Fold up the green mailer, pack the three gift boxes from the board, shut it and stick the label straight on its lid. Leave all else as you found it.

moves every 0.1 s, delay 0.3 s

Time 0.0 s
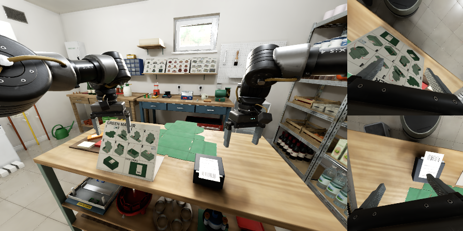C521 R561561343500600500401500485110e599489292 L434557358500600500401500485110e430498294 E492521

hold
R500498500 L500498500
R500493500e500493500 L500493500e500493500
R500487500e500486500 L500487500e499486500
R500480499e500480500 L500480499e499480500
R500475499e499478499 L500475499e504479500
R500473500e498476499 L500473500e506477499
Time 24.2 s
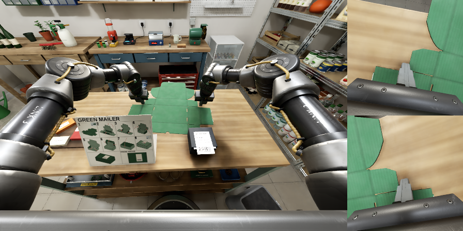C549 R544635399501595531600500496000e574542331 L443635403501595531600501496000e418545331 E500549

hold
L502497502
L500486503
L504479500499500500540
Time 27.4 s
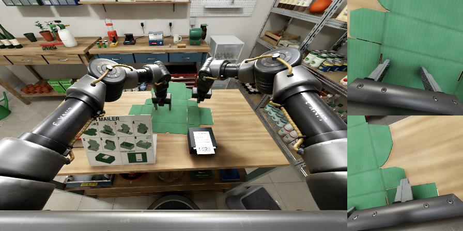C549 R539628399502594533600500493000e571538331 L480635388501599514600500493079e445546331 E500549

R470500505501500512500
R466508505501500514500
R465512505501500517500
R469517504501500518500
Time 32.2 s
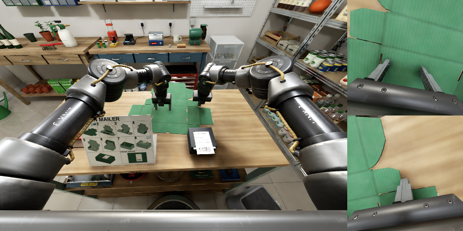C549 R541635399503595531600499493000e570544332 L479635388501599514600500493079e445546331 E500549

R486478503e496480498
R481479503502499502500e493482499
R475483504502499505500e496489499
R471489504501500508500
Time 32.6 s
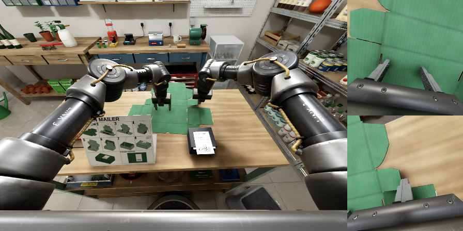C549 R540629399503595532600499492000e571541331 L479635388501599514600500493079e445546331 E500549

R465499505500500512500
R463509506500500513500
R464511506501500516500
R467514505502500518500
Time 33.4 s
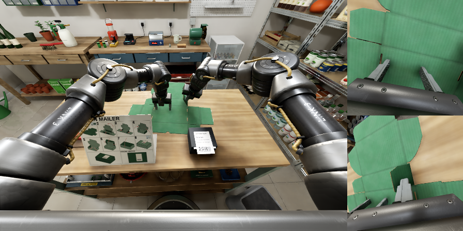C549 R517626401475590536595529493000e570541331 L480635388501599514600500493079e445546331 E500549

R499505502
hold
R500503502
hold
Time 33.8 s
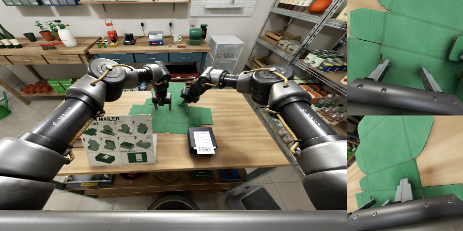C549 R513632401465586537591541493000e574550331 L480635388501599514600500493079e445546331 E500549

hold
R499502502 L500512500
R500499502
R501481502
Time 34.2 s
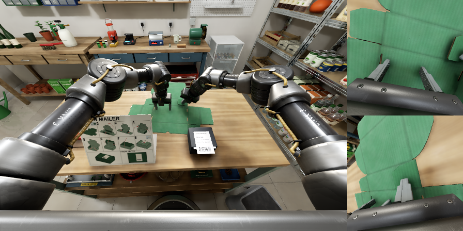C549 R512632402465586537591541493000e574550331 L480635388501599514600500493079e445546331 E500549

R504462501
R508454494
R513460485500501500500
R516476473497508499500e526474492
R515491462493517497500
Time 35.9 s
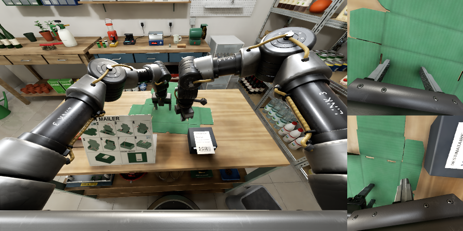C549 R507618349498600510525510404000e564527330 L480635388501599514600500493079e446546331 E500549

hold
hold
R500516501
R499530500
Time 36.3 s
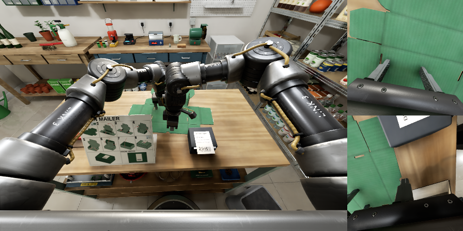C549 R494620337494600499493499400000e556532330 L480635388501599514600500493079e446546331 E500549

R499533500
R500526501500500501500
R500520502
R500514504
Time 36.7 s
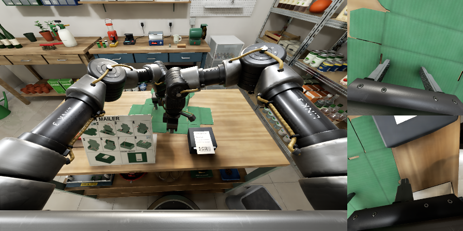C549 R494626336493600499493498400000e556537331 L480635388501599514600500493079e445546331 E500549

R500509506
R500504507
R501502508
R501502509
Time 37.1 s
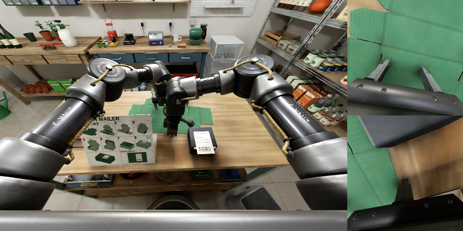C549 R494635336492600499493498400000e555543332 L480635388501599514600500493079e445546331 E500549

R501500507
R500497506501501500500
R500490507506501501500
R500484509512501501500
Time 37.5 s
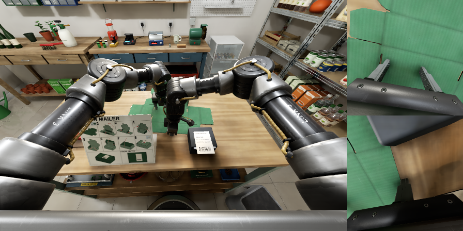C549 R494635338492600498493498400000e555544332 L480635388501599515600500493079e445546331 E500549

R501482512516502502500
R501482514518502503500e507482499
R501482519516502505500e509484499
R501483523514502505500e511488499
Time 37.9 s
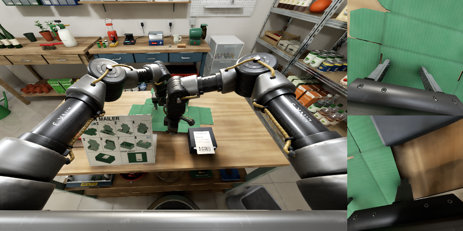C549 R494633339492600503492503400000e556541332 L480635388501599515600500493079e445546331 E500549

R502487527510503505500e513493499
R504492529507502505500e516496499
R512498530505502505500
R519501528505502505500
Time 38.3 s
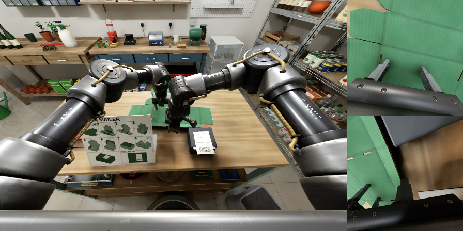C549 R495625344486595527489525404000e559536332 L480635389501599515600500494079e445546332 E500549

R518502530505502506500
R511504533504501507500
R506509534501501505500
R505514531498500503500 L500512499
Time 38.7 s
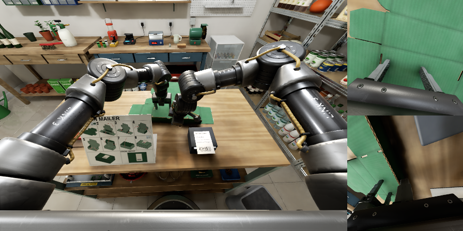C549 R498622353480592535485532406000e569535331 L480634388501599515600500494079e446545331 E500549

R504520526496499501500
R504522521497499500500
R503518515
R502516512 L500512499
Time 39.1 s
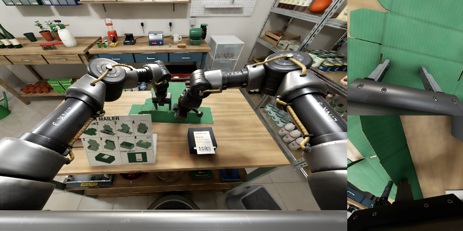C549 R501624365473589536483532407000e576541331 L480634389501599515600500494079e445546331 E500549

R502516510499501499500
hold
hold
hold
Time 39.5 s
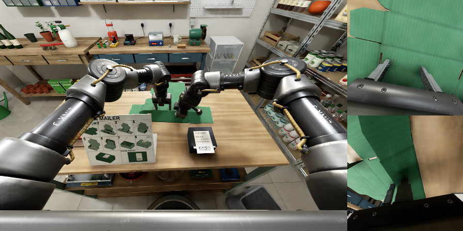C549 R501628370472590533484530406000e576544332 L480634389501599516600500494079e445546332 E500549

hold
hold
hold
hold
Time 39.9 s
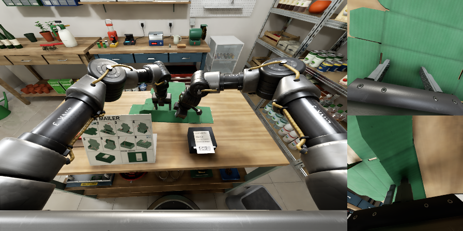C549 R501628370472590533484529406000e576544332 L480634389501599515600500494079e445546332 E500549

hold
hold
hold
hold
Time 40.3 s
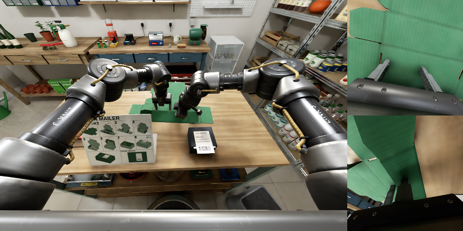C549 R501629370472590533484529406000e575544332 L480634389501599515600500494079e445546332 E500549

hold
hold
hold
hold
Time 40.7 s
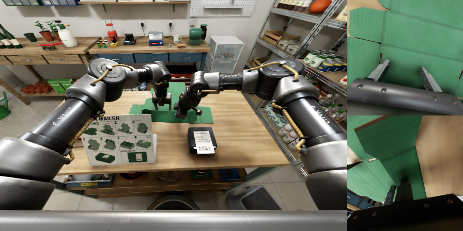C549 R501629370472590533484529406000e575545332 L480634389501599515600500494079e445546332 E500549

hold
hold
hold
hold
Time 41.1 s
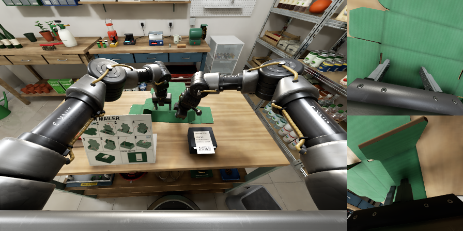C549 R501629370472590533483529406000e575545331 L480634388501599515600500494079e445546332 E500549

hold
hold
R506485498e507484498
R511464493500499499500e513469496
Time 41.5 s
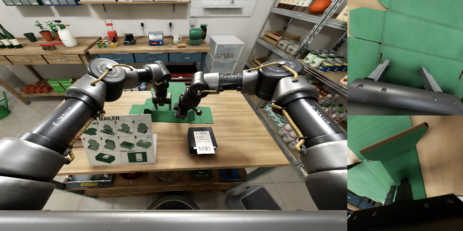C549 R501630370472590533483529406000e575545331 L480634388501599515600500494079e445546332 E500549

R519455492499495499500e523462492
R524459492498488497500
R521467487495475494500
R513473480493464492500
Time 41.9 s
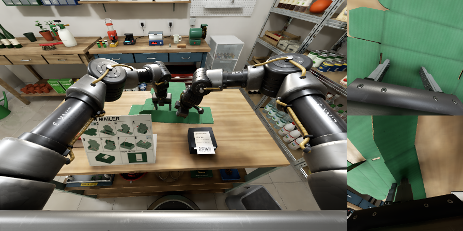C549 R503623368473590533484529406000e578540330 L480635388501599514600500494079e446546331 E500549

R510480477494459490500
R510487478496457489500
R511495479497457489500e486478497
R512500480498457488500e483478497
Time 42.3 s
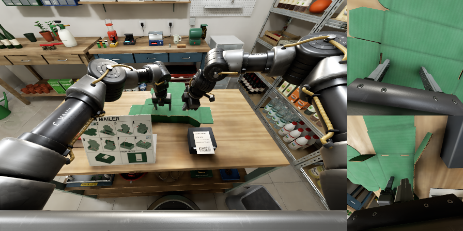C549 R510609363471593522509526404000e586527326 L480635388501599514600500494079e445546331 E500549

R513506481500458488500e481482498
R513511482502458488500e481487499
R513520483504459489500e483493500
R512525485504462491500e485499502
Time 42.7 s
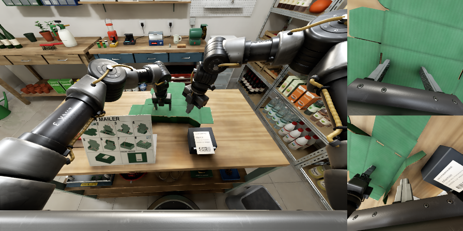C549 R516605352481598500571514431000e581518325 L480635388501599514600500494079e445546331 E500549

R508519491502475494500e490501502
R503509498
R500503502500498499500
R500501502500500500500
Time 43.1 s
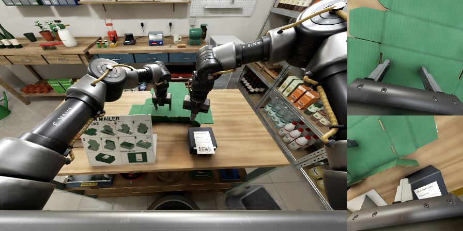C549 R521610345496600498597504477000e575514325 L480635388501599514600500494079e446546331 E500549

hold
hold
hold
R503513506500499500500
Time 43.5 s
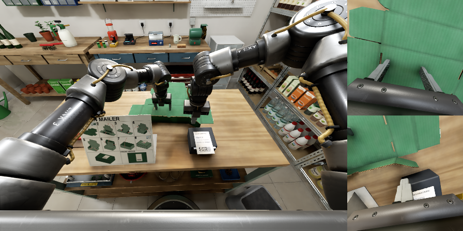C549 R522614343500600500600500493000e573515325 L480635388501599514600500494079e445546331 E500549

R506526509500498500500
R505536508
R502538504
R500535502
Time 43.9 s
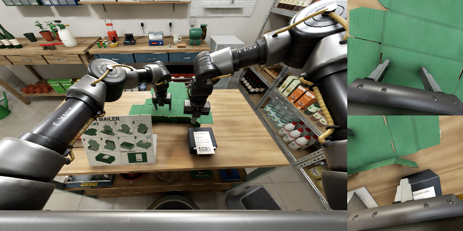C549 R522614343500600500600500493000e574516326 L480635388501599514600500494079e446546331 E500549

R501528504
R510518513e502510502
R519509524
R520501533
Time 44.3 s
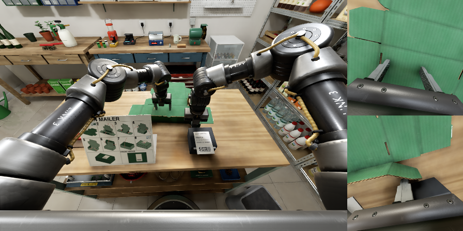C549 R524628345500600500600500494000e573526329 L480635388501599514600500494079e445546331 E500549

R512499536
R500498538
R489497537500500501500e483512504
R477497531500500505500
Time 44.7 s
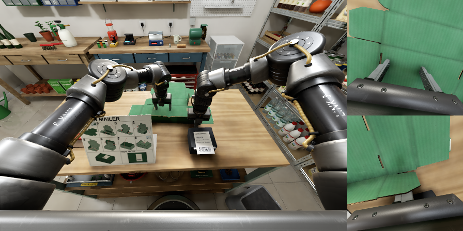C549 R530634353500600500600500494000e575530329 L480635388501599514600500494079e445546331 E500549

R469499523501500509500
R463500512501500513500
R461502501501500515500
R467503491501500510500
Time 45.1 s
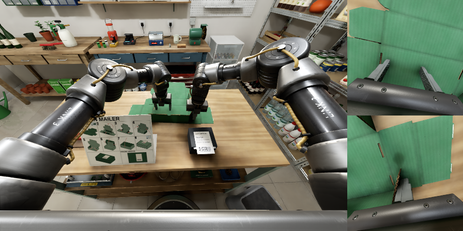C549 R526632367497600499600503494000e569533331 L480635388501599514600500494079e446546331 E500549

R476504486
R486503489500500501500
R494502495
hold
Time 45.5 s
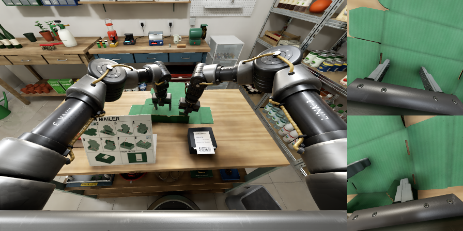C549 R512632367480598501598520495000e569537331 L480635388501599514600500494079e445546331 E500549

hold
hold
hold
R506481505
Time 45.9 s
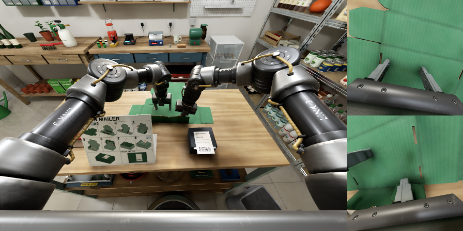C549 R508632364479598501598521495000e569538331 L480635388501599514600500494079e446546331 E500549

R513460508 L499510501
R520450511 L499503501
R522456512499500500538 L499493501500501500460
R515471510 L499477501500501500460
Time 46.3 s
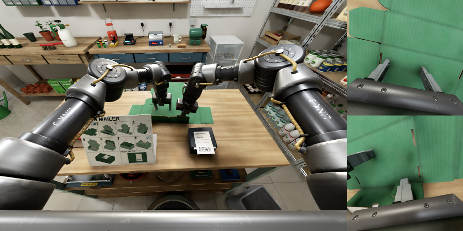C549 R510627365479598502598521495000e570536331 L480635388501599514600500494079e446546331 E500549

R505488505501500499500e499487497 L496463502501500500460
R492505508507501495500e485496501 L477470510504500500460e478475500
R482515516514501492500 L455486520506499500460
R476522522518502490500 L440496527507499499460
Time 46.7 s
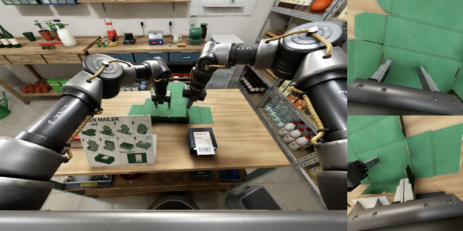C549 R517612368479598501598521494007e576524327 L479629387501599514600500493064e444543330 E500549

R474523525520502489500 L437498530507499499461
R476522524520502489500 L439496528508499499500
R479519521519502490500 L445495525508500499500
R487512512513502493500 L465496515505500500500
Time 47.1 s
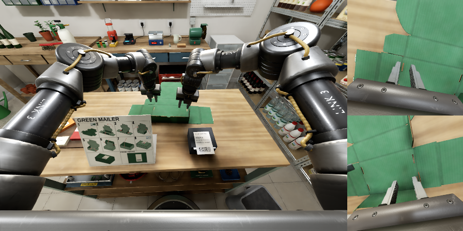C549 R511616374488598517599513496038e566525328 L464623395501598521600500494025e432536331 E500549

R494505505507501497500 L485499507
L499500502501500500500
hold
hold
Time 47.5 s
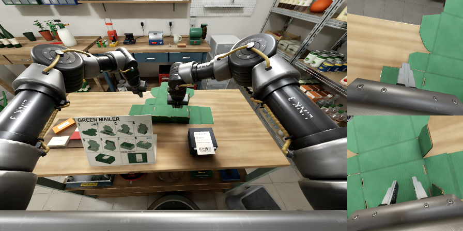C549 R503624382503591541600500494038e550530329 L443621405502595530600500494000e418536330 E500549

hold
hold
L500500500
hold
